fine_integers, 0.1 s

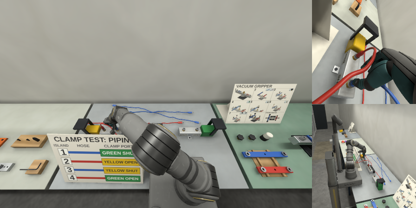R 343 430 115, 2 -1 -100, 38 93 0, 16, tips 13 19 104, 13 59 105, 5 36 63. Base. Camera 17 159 701, 66 0 -75, -1 -100 0
34276,43008,11503,5980,30648,-68,1613,1304,1901,10418,1277,5912,10538,533,3636,6299,0,0,0

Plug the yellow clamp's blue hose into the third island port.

33621,43312,13444,6005,30635,-65,1610,1364,1887,10421,1214,5891,10536,531,3663,6227,-6,7,0
